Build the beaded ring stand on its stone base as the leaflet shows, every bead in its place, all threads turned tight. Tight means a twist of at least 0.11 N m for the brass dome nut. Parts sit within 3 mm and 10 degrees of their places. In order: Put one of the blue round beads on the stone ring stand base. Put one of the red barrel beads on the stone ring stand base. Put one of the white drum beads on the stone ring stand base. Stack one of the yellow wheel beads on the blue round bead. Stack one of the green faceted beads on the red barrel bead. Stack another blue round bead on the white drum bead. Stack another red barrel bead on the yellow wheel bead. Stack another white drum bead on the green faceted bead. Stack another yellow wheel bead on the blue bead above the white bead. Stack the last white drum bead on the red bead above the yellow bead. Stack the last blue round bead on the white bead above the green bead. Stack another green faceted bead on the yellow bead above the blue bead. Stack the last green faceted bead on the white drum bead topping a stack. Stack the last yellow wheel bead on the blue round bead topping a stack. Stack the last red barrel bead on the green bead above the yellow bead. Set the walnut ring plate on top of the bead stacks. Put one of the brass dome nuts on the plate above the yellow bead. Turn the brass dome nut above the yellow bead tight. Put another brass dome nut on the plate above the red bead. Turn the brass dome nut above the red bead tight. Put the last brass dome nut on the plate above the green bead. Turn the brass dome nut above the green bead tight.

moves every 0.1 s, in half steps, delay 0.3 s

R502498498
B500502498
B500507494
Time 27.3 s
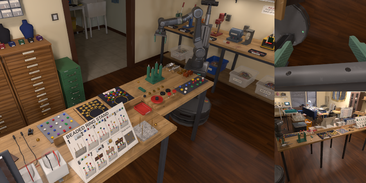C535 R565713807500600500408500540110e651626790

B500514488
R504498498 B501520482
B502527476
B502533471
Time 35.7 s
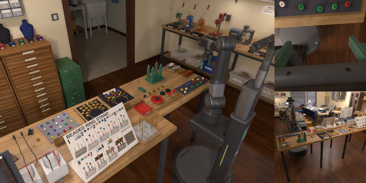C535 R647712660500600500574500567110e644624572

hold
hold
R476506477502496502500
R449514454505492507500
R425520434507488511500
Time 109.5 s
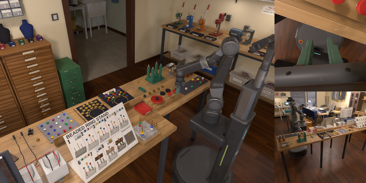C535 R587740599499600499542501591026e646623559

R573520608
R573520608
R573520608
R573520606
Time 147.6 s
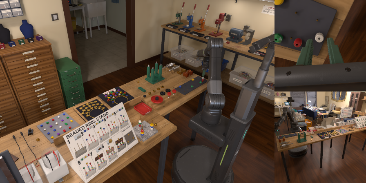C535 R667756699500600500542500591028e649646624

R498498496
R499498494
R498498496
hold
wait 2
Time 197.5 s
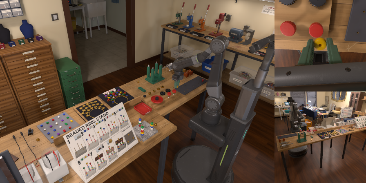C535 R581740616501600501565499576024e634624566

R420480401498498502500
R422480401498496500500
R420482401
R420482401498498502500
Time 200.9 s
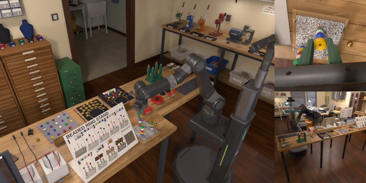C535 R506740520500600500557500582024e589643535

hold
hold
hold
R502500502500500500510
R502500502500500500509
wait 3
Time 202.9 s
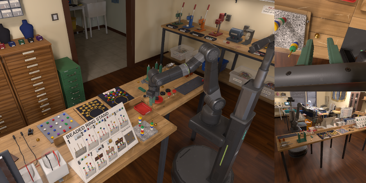C535 R532726545499600500555501584026e617628550

R589516594
R589516594500498500500
R589516594500498500500
R587516594502496498500
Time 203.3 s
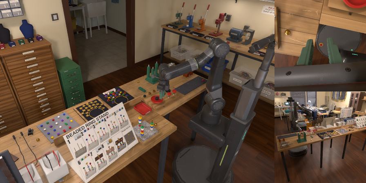C535 R552728566500600500553500585026e632624557

R587518594
R587518594502498500500
R589516594502498500500
R589516594502498498500
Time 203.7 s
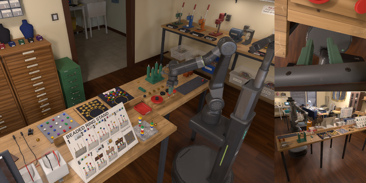C535 R571732586500600500551501586026e644623558

R587518594502496498500
R587518594
R587518594502498498500
R586518596
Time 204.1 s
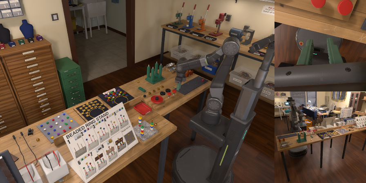C535 R593736609499600499549501587026e648623558

R586516596502498498500
R586518596502496498500
R588518596
R589518594502498498500
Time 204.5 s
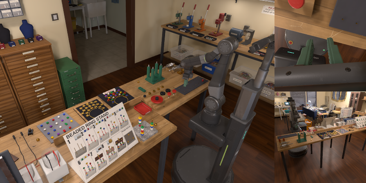C535 R612740630499600499547501588026e643624563

R587516594502496498500
R586516596
R588518596500498498500
R589518594500498498500
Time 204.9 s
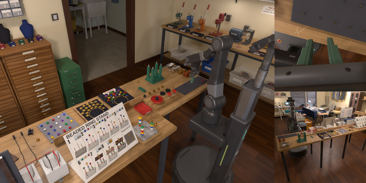C535 R629743648499600500545501589026e639625578

R589518594502496498500
R589518594
R589518594502498498500
R572528576502498498500
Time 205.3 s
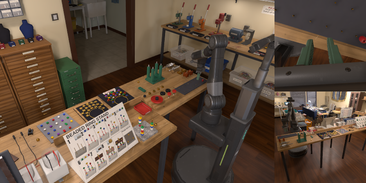C535 R648747669499600499543501590026e642631597

R545544547
R522542524
R507522509
R502504500
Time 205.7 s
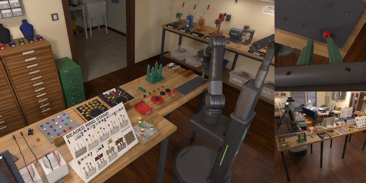C535 R663754685499600500542501591026e647638613

hold
hold
hold
hold
R498498496
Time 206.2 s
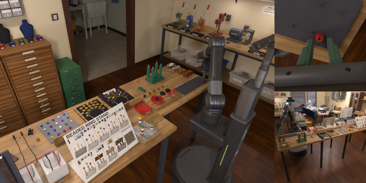C535 R664757686500600500542500591026e647640616

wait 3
R498514498
R498528498
R498532498
R500528498500498500487
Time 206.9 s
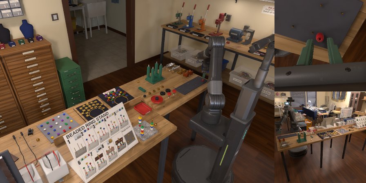C535 R664757686500600500542500591026e647640616

R500516498
R500504498
hold
hold
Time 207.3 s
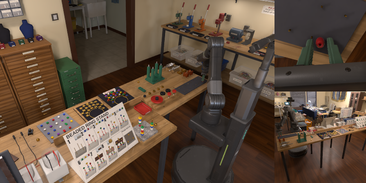C535 R664764686500600500541500591026e647643620

hold
hold
hold
R498492498
R498466496
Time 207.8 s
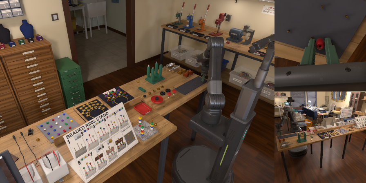C535 R664764686500600500541500591017e647643620

R493440487
R467440454
R438454421
R424468405
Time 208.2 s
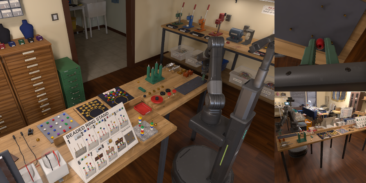C535 R662755684500600500541500591017e647639615

R420476401
R420480399
R420480397
R420480399
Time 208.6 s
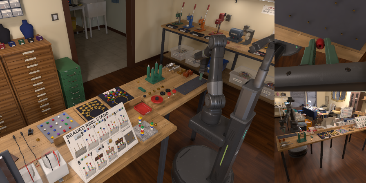C535 R645749663500600501541499591017e641630595

R420480399
R418480399
R418480399
R420482399
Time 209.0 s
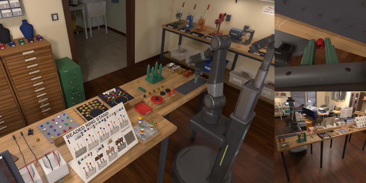C535 R628744641500600501541499591017e640625575

R420482401
R420480401
R420480399
R418480401
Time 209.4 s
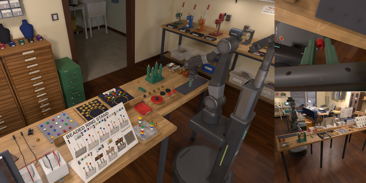C535 R610740619500600501541499591017e646623558

R418480401
R418480401
R418480401
R418480401
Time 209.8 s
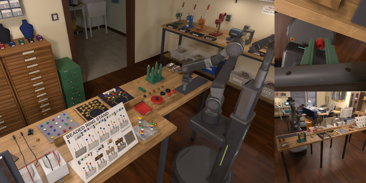C535 R592736597500600501541499591017e655624554

R418480401
R418480401
R418482401
R416486399
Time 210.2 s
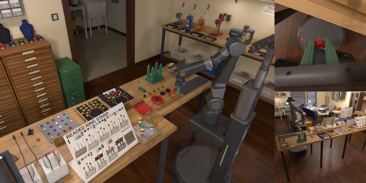C535 R577732577500600501541499591017e653624558

R416490399
R418496399
R418500399
R418504399
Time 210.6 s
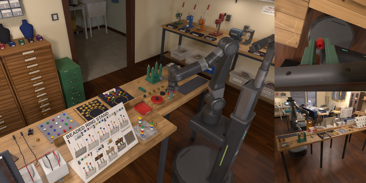C535 R559729555500600501541499591017e639624556

R418506399
R418508399
R420508401
R432506416
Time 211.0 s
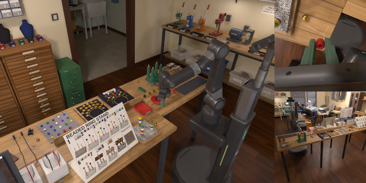C535 R541729533500600501541499591017e621627548

R450504438
R473502467
hold
hold
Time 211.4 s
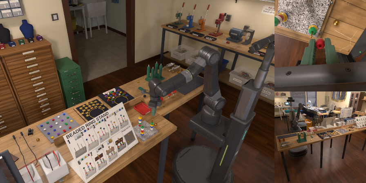C535 R526731513500600501541499591017e608633538

hold
hold
hold
hold
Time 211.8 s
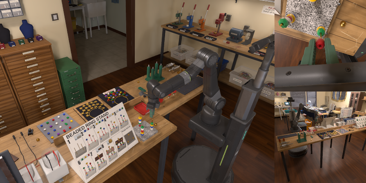C535 R525731513500600500541500591017e607633537

R502498504
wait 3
R506512501
R510524499
R508524499
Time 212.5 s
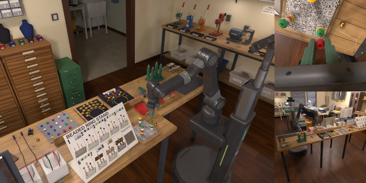C535 R525731513500600500541500591017e607633537

R502518500
R502522502
R502530502
R502532500
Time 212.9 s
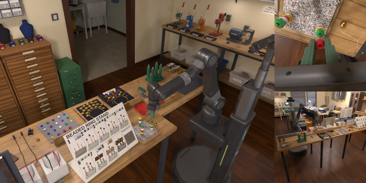C535 R527736513500600500541500591017e606634536

R502530502
R502518502
hold
hold
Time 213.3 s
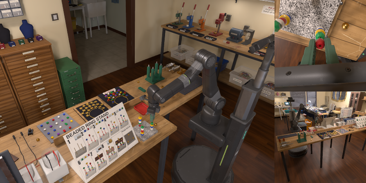C535 R527743513500600500541500591017e603635535

hold
hold
R500498502500500500510
hold
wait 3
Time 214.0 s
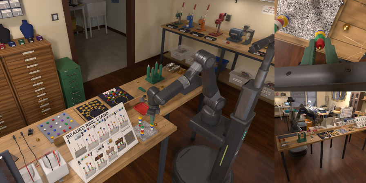C535 R527743513500600500541500591017e602636535

R502500500
R502494500
R504466502
R509440513500502500513
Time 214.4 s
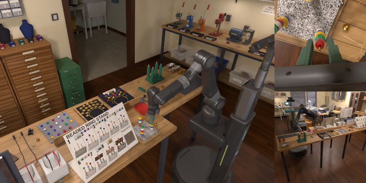C535 R527743513500600500541500591027e602636535

R535440548500508500500
R562456583500512500500
R574468600500512500500
R575476605500514498500
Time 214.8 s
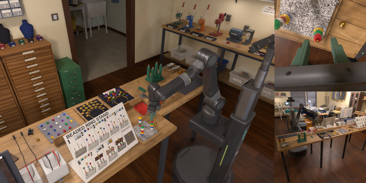C535 R532732520499600500545500589040e609632539

R575484607500512498500
R573490606500512500500
R573498608500514500500
R573504610502516498500
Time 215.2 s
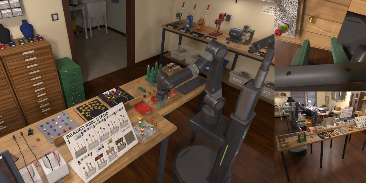C535 R546728540500600500552500585040e627625551

R573508610502516498500
R571510610502516500500
R571512610502516500500
R571512610502514498500
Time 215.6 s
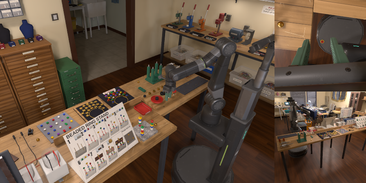C535 R562728564500600499562501579040e642623557

R571512612502514498500
R571512612502514498500
R571512610502514498500
R571514610502514498500
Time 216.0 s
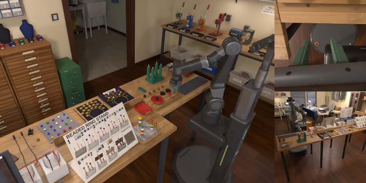C535 R580731592499600499571501570040e650623557

R569512612502514498500
R569512612502514498500
R571512612502514498500
R571512612502514498500
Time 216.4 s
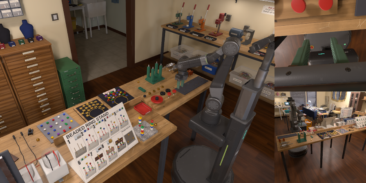C535 R593734613499600499578501563040e647623558

R571512612502514498500
R571512612502514498500
R571512612502514498500
R571514610502514498500
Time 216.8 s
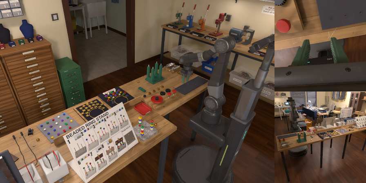C535 R611736640499600499585501553040e639624568

R571514610502514498500
R571512612502514498500
R571512612502514498500
R569512608500514498500
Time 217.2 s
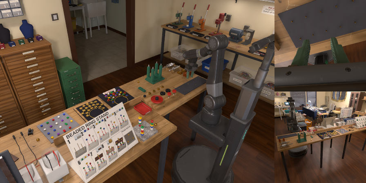C535 R624739661499600499589501545040e636628586

R559510591500512500500
R545508569502510500500
R524504537
hold
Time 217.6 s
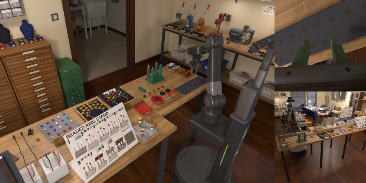C535 R640742686499600499594501535040e638635605

hold
hold
hold
hold
